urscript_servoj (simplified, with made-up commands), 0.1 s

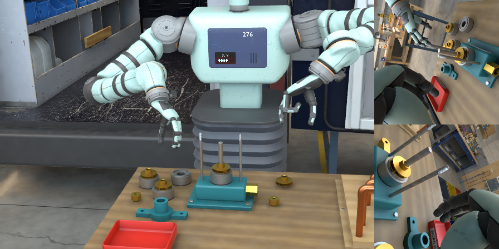R joints 40 49 -33 121 68 -84 36, 486 -144 153, 25 -7 -96, 70 70 13, 66, tips 12 0 105, 17 78 105, 4 79 105. L joints 88 74 -82 98 137 -51 -59, 532 191 239, 42 -4 -91, 9 100 0, 36, tips 12 -6 104, 13 -73 105, 5 -36 62. Torso joints 300. Base. Camera 1831 192 673, -93 -19 -32, -19 98 -4
right: servoj([0.7008, 0.8519, -0.5704, 2.1058, 1.1799, -1.4588, 0.6231])
right: rq_move(46)
right: set_thumb([0.012, 0.000, 0.105])
right: set_index([0.017, 0.078, 0.105])
right: set_middle([0.004, 0.079, 0.105])
left: servoj([1.5364, 1.2913, -1.4259, 1.7159, 2.3957, -0.8914, -1.0382])
left: rq_move(140)
left: set_thumb([0.012, -0.006, 0.104])
left: set_index([0.013, -0.073, 0.105])
left: set_middle([0.005, -0.036, 0.062])
set_torso([0.300])
set_base([0.000, 0.000, 0.0000])

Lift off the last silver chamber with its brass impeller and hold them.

right: servoj([0.6870, 0.8575, -0.5804, 2.1706, 1.1829, -1.4281, 0.5057])
right: rq_move(45)
right: set_thumb([0.013, 0.000, 0.105])
right: set_index([0.017, 0.079, 0.105])
left: servoj([1.5347, 1.2901, -1.4261, 1.7147, 2.3952, -0.8903, -1.0397])
left: rq_move(141)
left: set_index([0.013, -0.072, 0.105])
left: set_middle([0.005, -0.037, 0.062])
set_base([0.000, 0.000, 0.0001])
